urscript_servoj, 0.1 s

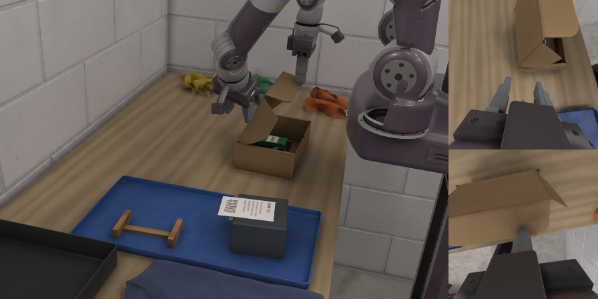R joints 12 2 27 130 0 21 -11, 301 -241 1021, 1 0 -100, -1 -100 0, 0. L joints -10 5 66 75 56 43 -144, 408 1 992, 0 -57 -82, -95 26 -18, 46. Torso joints 781. Base. Camera 115 1182 1476, 24 -87 -44, -95 -29 6
servoj([0.2114, 0.0434, 0.4674, 2.2608, -0.0042, 0.3618, -0.1984]) # right
rq_move(255) # right
servoj([-0.1715, 0.0805, 1.1565, 1.3164, 0.9844, 0.7428, -2.5195]) # left
rq_move(129) # left
set_torso([0.781])
set_base([0.000, 0.000, 0.0000])

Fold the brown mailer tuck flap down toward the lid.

servoj([0.2085, 0.1179, 0.5106, 2.2190, -0.0003, 0.2885, -0.1979]) # right
servoj([-0.1626, 0.0918, 1.1685, 1.2892, 0.9857, 0.7661, -2.5892]) # left
set_base([0.000, 0.000, -0.0003])
